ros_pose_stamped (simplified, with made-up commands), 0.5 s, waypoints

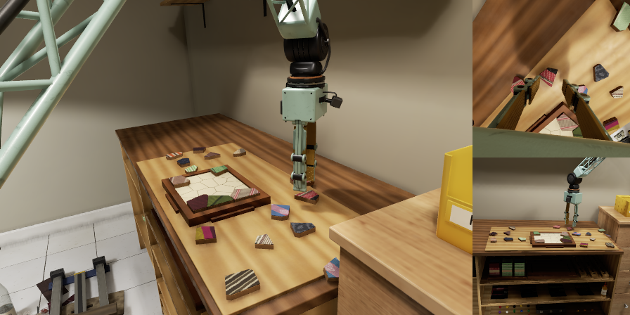R 713 491 876, -2 0 -100, -80 -60 1, 63. Base. Camera 229 -177 1230, 38 86 -33, 90 -42 -7
pose: {position: {x: 0.7132, y: 0.4914, z: 0.8764}, orientation: {x: 0.893, y: -0.449, z: -0.008, w: 0.004}}
gripper: {position: 0.0633}
base: {forward: 0.0000, left: 0.0000, turn_left: 0.000}

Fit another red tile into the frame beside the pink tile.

pose: {position: {x: 0.7327, y: 0.4855, z: 0.8596}, orientation: {x: 0.847, y: -0.531, z: -0.002, w: 0.001}}
